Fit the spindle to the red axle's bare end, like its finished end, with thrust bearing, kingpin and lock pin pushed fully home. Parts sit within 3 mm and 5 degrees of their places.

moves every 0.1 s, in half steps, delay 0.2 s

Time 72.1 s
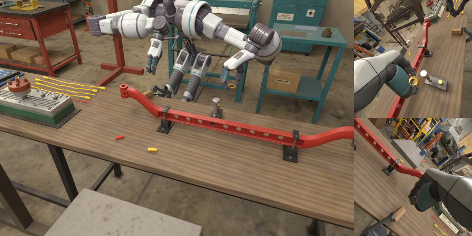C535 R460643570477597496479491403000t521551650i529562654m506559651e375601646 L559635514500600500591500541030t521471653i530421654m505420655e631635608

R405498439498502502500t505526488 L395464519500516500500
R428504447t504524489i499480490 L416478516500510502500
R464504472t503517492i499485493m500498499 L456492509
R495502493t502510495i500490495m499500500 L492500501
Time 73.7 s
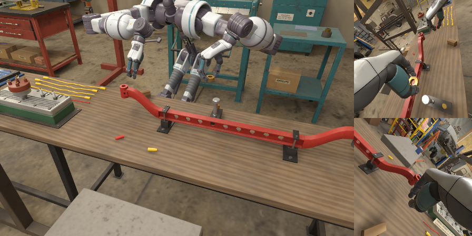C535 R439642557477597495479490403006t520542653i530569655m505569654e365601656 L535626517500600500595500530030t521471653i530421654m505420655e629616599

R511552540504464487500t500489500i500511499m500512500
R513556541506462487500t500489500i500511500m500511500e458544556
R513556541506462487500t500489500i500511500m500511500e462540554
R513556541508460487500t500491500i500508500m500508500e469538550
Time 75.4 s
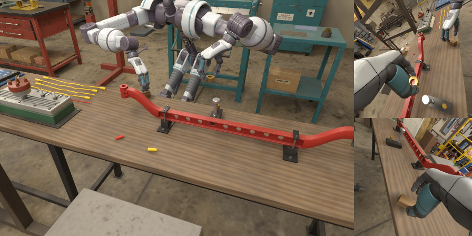C535 R447671578500600500544500410054t521521653i530595654m505595655e350623679 L535626517500600500595500530030t521471653i530421654m505420655e629616599

R502552498t500503500i500498500m500497500e506526501
R500546500t500505500i500495500m500495500e503522505
R500534500m500495500e504516503
R500520502t500504500i500496500m500495500
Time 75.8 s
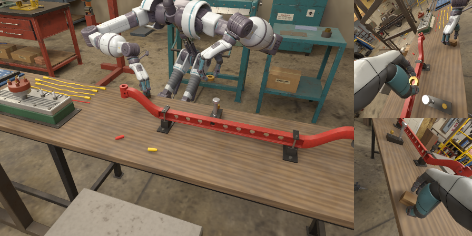C535 R447681578500600500543500410053t521521653i530595654m505594655e351628679 L535626517500600500595500530031t520471653i530421654m506419655e629616599

Rt500503500i500496500m500495500
Rt500503500i500496500m500495500
Rt500503500i500496500m500495500
Rt500503500i500496500m500495500
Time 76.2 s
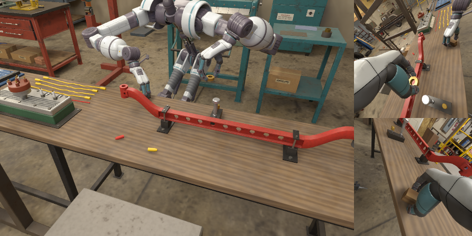C535 R447685578500600500543500410042t521526653i530589654m505588655e351631680 L535626517500600500595500530031t520471653i530421654m506419655e629616599

Rt500503500i500496500m500495500
Rt500503500i500496500m500495500
Rt500504500i500496500m500495500
Rt500504500i500496500m500494500
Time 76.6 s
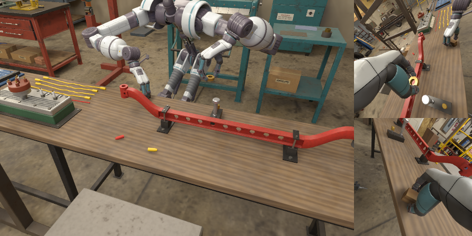C535 R447685578500600500543500410033t521529653i530584654m505582655e351631680 L535626517500600500595500530031t520471653i530421654m506419655e629616599

Rt500499500i500496500m500500499
Ri500495500
Rt500504500i500499500m501497499
Rt501512498i500496499m501494499
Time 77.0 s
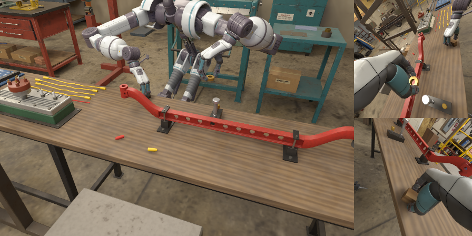C535 R447685578500600500543500410028t522531653i530580655m505578655e351630680 L535626517500600500595500530031t520471653i530421654m506419655e629616599

Rt502519496i500493497m500493498
R502496498500498500500t501519495i500491497m500493498
R505484495500492500500t501519495i499490496m500492497
R510478491500482500500i499490497
